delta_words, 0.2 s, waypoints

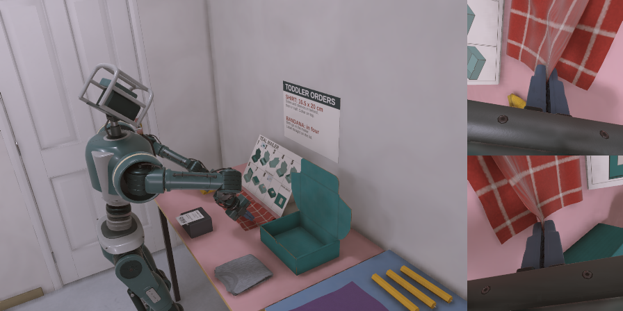R 3 999 1526, 57 78 27, 70 -63 33, 2. L -135 1002 1805, 60 78 20, -70 63 -34, 2. Base. Camera 1055, -3 41 91, 100 8 0

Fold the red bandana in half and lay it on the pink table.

R left 18 down 24 near 10 tipaway 1 tipright 3 close 2 L left 18 down 20 near 8 tipaway 1 tipright 1 close 2 B500499500
